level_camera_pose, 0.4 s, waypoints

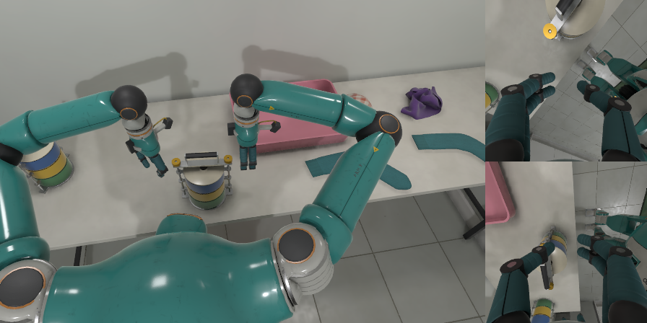R 13 701 530, 1 100 0, 11 0 -99, 34, tips 0 -26 145, 12 25 146, -12 25 146. L -231 702 497, 1 100 1, 68 0 -73, 33, tips 0 26 145, 12 -25 147, -12 -25 146. Base. Camera 987, 0 81 59, 100 0 0
R503675383501600500511500401034t500500500i500500500m500500500 L442675374501600501568500427033t500500500i500500500m500500500 B500500500

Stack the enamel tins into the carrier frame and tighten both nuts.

done
